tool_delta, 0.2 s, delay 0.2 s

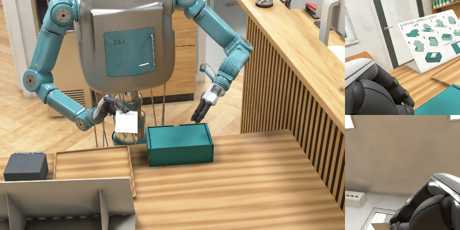R -180 948 1591, 82 1 -57, -6 -99 -10, 0, tips 14 40 124, 20 48 125, 5 53 125. L 67 960 1559, -53 83 -17, 11 27 96, 0, tips 15 -43 124, 21 -53 125, 4 -51 125. Base. Camera 1913, -1 52 85, 100 1 0

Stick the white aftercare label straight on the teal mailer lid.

R554488575500501500500t503516494i500495497m500496498 L510482520492494493500t501496499i500502499m500501500 B500500500
